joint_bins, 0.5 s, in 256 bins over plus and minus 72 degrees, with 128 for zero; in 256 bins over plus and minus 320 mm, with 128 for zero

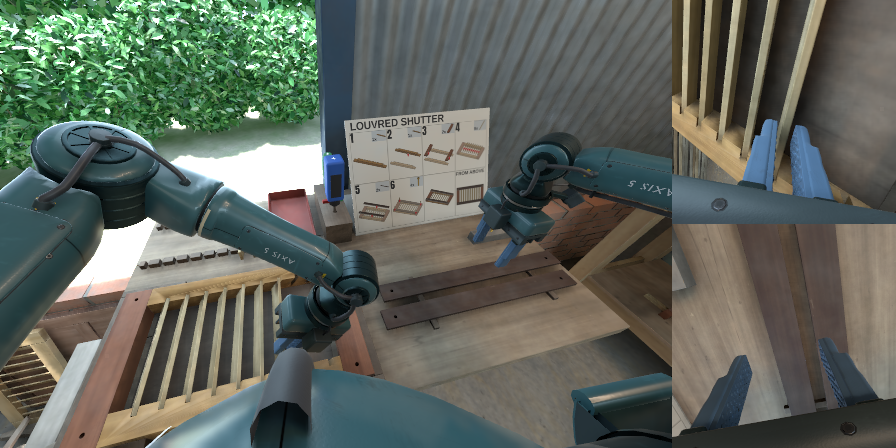R joints 99 77 -104 110 -90 84 -62, 399 -384 106, 0 0 -100, -100 -8 0, 60. L joints 96 -5 -120 103 -79 93 -72, 294 50 37, -4 57 -82, 7 -82 -57, 14. Torso joints 411. Base. Head -9 43. Camera 111 -12 494, 72 -11 -68, -15 -99 0

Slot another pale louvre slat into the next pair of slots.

128 128 128 128 128 128 128 138 134 152 132 123 119 120 100 46 128 128 128 128 128 128
